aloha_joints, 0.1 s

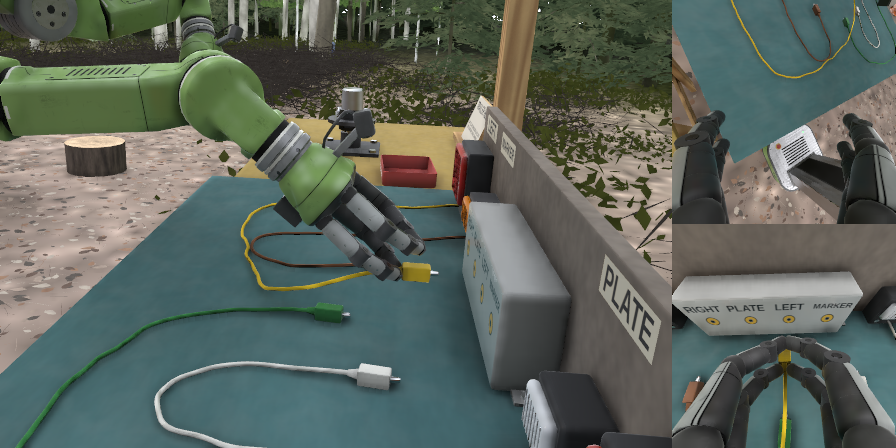R joints -3 -11 46 60 10 -50 107, 677 -176 84, 78 0 -62, 0 -100 0, 0, tips 18 -2 145, 18 7 146, -18 10 147, -18 -9 147. L joints 56 -46 82 66 154 154 141, 338 327 139, 33 -53 -78, -43 -82 38, 126, tips 18 74 147, 18 -74 147, -18 -74 147, -18 74 147. Torso joints 801. Base. Camera 660 -821 335, -8 94 -32, 99 10 4
[0.984, -0.796, 1.435, 1.148, 2.683, 2.681, 2.454, 1.00, 0.018, 0.074, 0.147, 0.018, -0.074, 0.147, -0.018, -0.074, 0.147, -0.018, 0.074, 0.147, -0.052, -0.192, 0.795, 1.048, 0.174, -0.878, 1.872, 0.00, 0.018, -0.002, 0.145, 0.018, 0.007, 0.146, -0.018, 0.010, 0.147, -0.018, -0.009, 0.147, 0.801, 0.000, 0.000, 0.000]

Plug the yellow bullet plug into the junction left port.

[0.986, -0.798, 1.438, 1.147, 2.681, 2.683, 2.450, 1.00, 0.018, 0.074, 0.147, 0.018, -0.074, 0.147, -0.018, -0.074, 0.147, -0.018, 0.074, 0.147, -0.030, -0.088, 0.730, 0.957, 0.181, -0.809, 1.816, 0.00, 0.018, 0.035, 0.114, 0.018, -0.043, 0.099, -0.018, -0.042, 0.098, -0.018, 0.042, 0.098, 0.801, 0.000, 0.000, 0.000]
